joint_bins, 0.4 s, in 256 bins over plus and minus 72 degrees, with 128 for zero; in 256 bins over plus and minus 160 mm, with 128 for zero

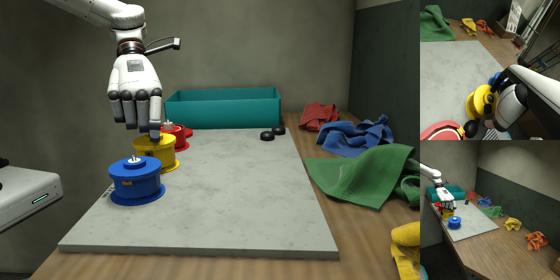R joints -41 2 116 -64 82 87, 489 192 877, 1 0 -100, 61 -79 1, 21, tips 24 37 155, 24 95 156, 9 64 89, -14 60 80, -31 59 73. Torso joints 355. Base. Camera 898 -397 1095, -40 87 -30, 92 40 -5

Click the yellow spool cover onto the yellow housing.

128 128 129 129 126 130 11 128 128 128 128 128 128 128 128 128 128 128 128 128 128 128 128 128 128 128
